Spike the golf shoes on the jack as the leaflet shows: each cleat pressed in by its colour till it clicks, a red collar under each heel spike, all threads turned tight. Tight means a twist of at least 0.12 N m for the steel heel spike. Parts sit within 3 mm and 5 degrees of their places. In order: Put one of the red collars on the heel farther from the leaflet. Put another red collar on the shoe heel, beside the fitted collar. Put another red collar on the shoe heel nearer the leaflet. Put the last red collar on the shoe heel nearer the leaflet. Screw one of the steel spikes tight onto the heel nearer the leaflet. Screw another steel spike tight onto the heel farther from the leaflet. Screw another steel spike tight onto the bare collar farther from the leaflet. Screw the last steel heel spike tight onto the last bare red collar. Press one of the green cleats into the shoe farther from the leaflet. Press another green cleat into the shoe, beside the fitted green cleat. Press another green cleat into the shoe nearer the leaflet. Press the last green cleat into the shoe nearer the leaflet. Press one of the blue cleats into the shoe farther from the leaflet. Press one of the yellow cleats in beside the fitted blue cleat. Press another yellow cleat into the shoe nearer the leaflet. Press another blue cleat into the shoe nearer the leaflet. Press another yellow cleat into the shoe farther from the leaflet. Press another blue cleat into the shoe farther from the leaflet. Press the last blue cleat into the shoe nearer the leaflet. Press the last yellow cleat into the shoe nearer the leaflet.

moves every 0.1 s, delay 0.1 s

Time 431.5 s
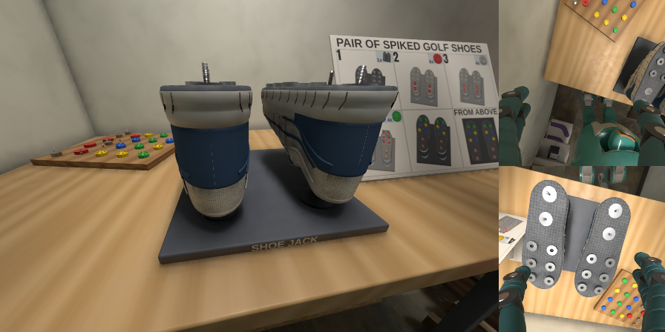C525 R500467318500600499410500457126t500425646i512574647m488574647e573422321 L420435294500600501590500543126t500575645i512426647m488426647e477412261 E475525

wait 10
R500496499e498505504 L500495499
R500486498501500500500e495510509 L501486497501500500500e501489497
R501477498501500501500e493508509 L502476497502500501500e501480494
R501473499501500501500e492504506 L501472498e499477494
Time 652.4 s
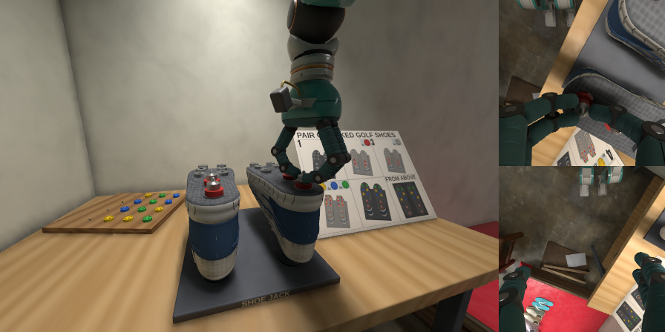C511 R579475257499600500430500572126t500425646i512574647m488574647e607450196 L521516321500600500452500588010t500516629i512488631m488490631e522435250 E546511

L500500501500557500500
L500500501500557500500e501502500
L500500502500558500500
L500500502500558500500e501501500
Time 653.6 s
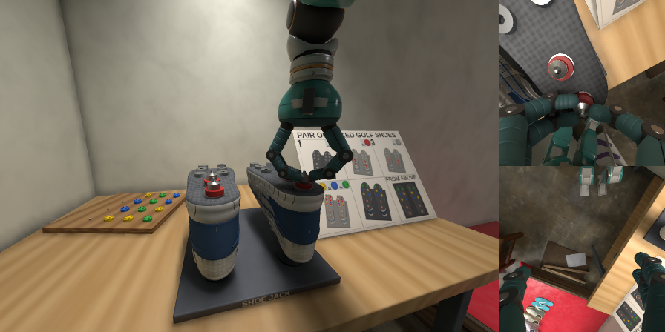C511 R579475257499600500430500572126t500425646i512574647m488574647e607450196 L521516321500600500590500457010t500516629i512489631m488490631e522436250 E546511

L501500501500558499500e501501500
L501500501500554499500
L501500501500534500500e501500501
hold
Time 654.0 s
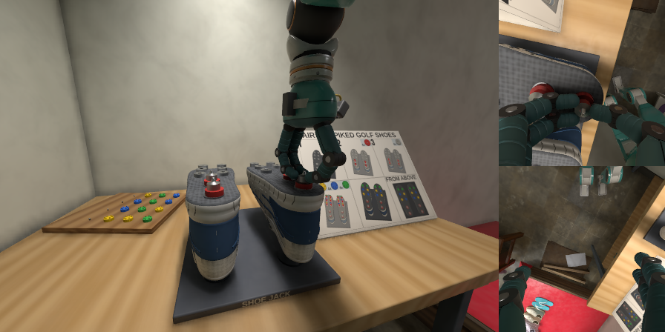C511 R579475257499600500430500572126t500425646i512574647m488574647e607450196 L521517321500600500533500405010t500517630i512489631m488490631e522435250 E546511

L501500500500502500500
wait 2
Lt500495498i500506497m500504498
L501500500499498500500t500498499i500502499m500501499
L501498500499493500500t500501500i500499500m500499500
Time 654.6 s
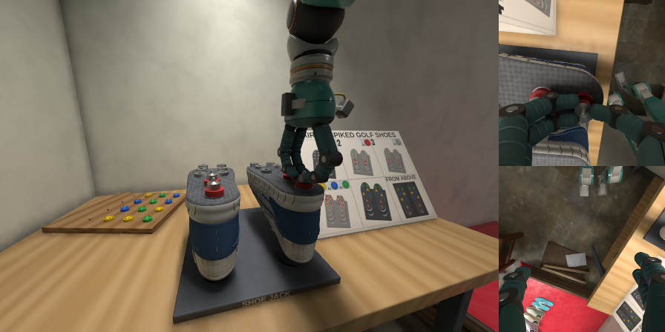C511 R579475257499600500430500572126t500425646i512574647m488574647e607450196 L521516321500600500528500404010t500517630i512489631m488490631e522436249 E546511

L501497500500485500500t500502500i500498500m500498500
L501496500501469500500t500504500i500496500m500497500
L500497500500453500500t500504500i500495500m500496500
L500499500500446500500t500502500
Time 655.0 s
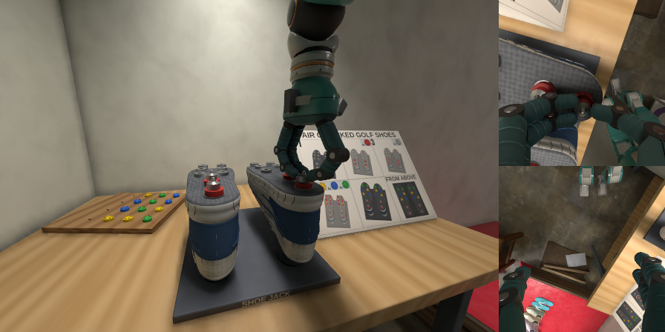C511 R579475257499600500430500572126t500425646i512574647m488574647e607450196 L521515321500600500560500420016t500520630i512487631m488487631e523438249 E546511

L500500500500446500500t500499500i500496500m500496500e502506497
L500500500500446500500m500497499
L500500500500445500500i500499499e500500501
L500500500500445500500t500499499e499497501
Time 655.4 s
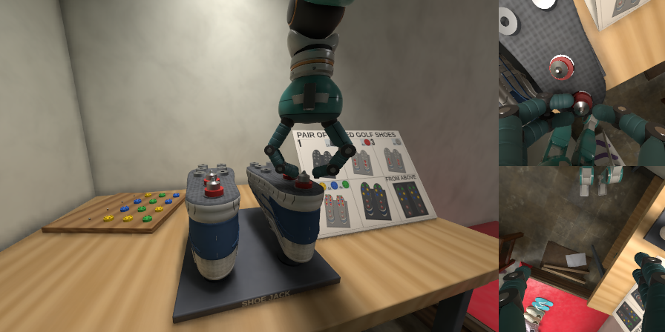C511 R579475257499600500430500572126t500425646i512574647m488574647e607450196 L521515321500600500598500479020t500520630i512483631m488484631e523441248 E546511

L500499500500445500500t500499500e500500500
L500501500500445501500t500499500e501503500
L500501500500445501500e500499499
L500499500501445500500e499498499
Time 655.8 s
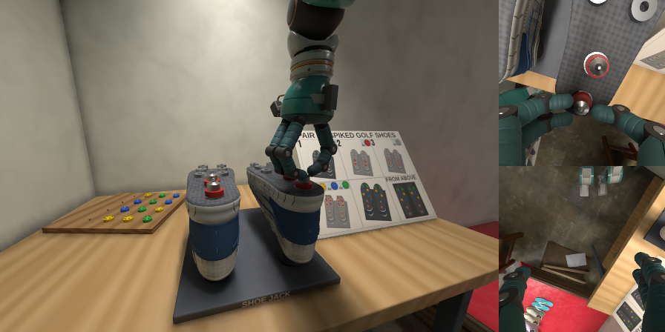C511 R580475257499600500430500572126t500425646i512574647m488574647e607450196 L521515321500600500581500558019t500519630i512483630m488483630e523441248 E546511

L499500500500445500500e500499499
L500499500500445500500e500500500
L500501500500445500500e500500500
L501499500501445500500e499498499
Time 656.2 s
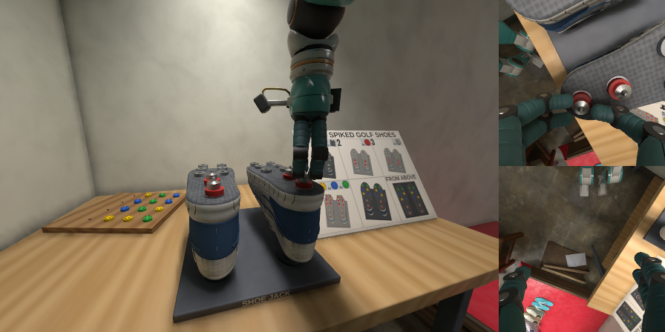C511 R580475257499600500430500572126t500425646i512574647m488574647e607450196 L521515321500600500512500599019t500519630i512483630m488483630e523440248 E546511

L500502500500445500500
L500500500500445500500e501503502
L500499500500445500500e499497502
L500500500500445500500e500499501
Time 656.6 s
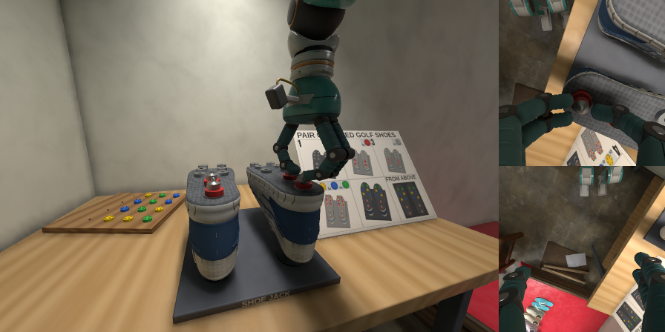C511 R579475257499600500430500572126t500425646i512574647m488574647e607450196 L521515321500600500435500576019t500519630i512483630m488483630e523441248 E546511

L500500500500445500500e500500501
L500500500500445500500e500500500
L500498501501445500500e499497498
L499503499500445501500e501503502
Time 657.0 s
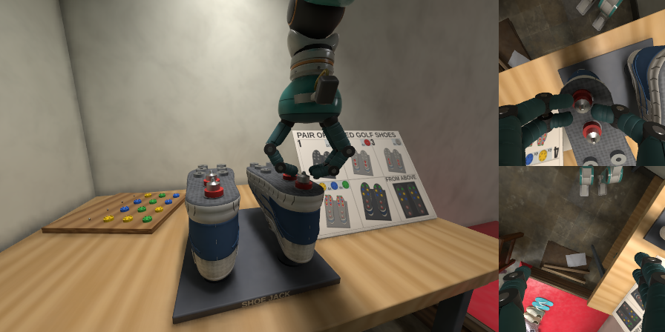C511 R579475257500600500430500572126t500425646i512574647m488574647e607450196 L521515321501600500400501503019t500519630i512483630m488483630e523440248 E546511

L500499500500445500500e500500500
L500499500501445500500e499498501
L500503500500445500500e501502501
L500504500500445500500e501502500
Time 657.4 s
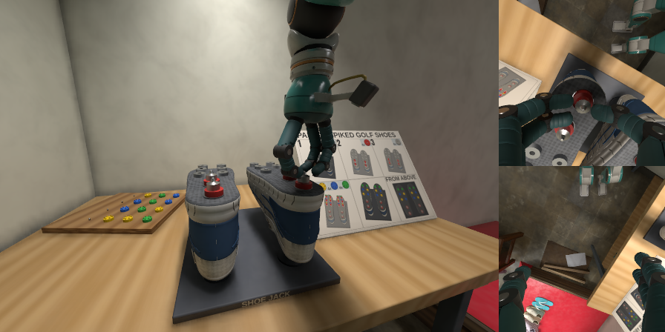C511 R579475257499600500430500572126t500425646i512574647m488574647e607450196 L521515321500600500431500428019t500519630i512483630m488483630e523440248 E546511

L500504500500448500500e500500501
L500502500501468500500
L500501500500489500500
hold
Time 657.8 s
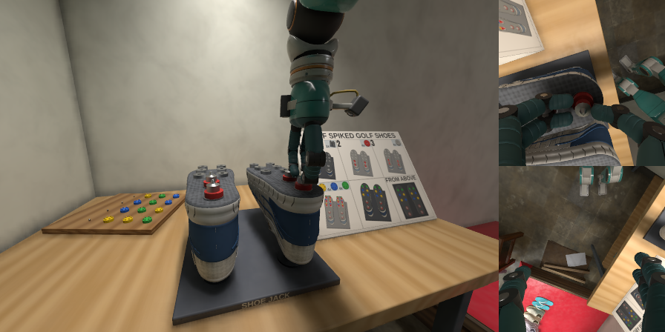C511 R579476257499600500430500572126t500425646i512574647m488574647e607450196 L521517321500600500494500400019t500519630i512483630m488483630e523442248 E546511

hold
Lt500496500i500504501m500503501
Lt500495500m500504501
L500500500500501500500t500500499i500505500
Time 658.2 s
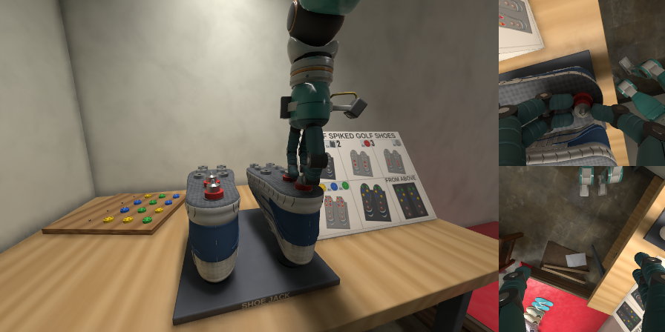C511 R579476257499600500430500572126t500425646i512574647m488574647e607450196 L521517321500600500494500400018t500518630i512483630m488484630e523442248 E546511

L500500501500502500500i500506500m500505500
L500501501500504500500t500501499i500506499m500505499
L500501500500507500500i500505500m500505500
L500500500500515500500i500500499m500502500
